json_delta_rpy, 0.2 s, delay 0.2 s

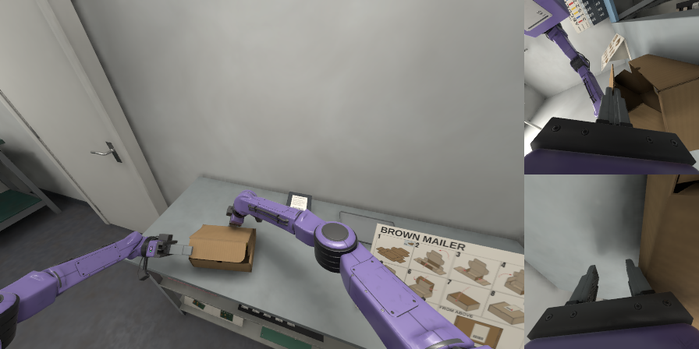R 664 79 57, 32 35 -88, -95 18 -27, 50. L 485 210 139, -19 -98 0, 57 -11 -82, 2. Base. Camera 137 -8 713, 80 -8 -60, -10 -100 0

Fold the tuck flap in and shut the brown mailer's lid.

{"left": {"position": {"x": 1.8, "y": -0.4, "z": -3.0}, "rotation": {"roll": -0.8, "pitch": -4.4, "yaw": 0.0}, "grip": 0.00}}
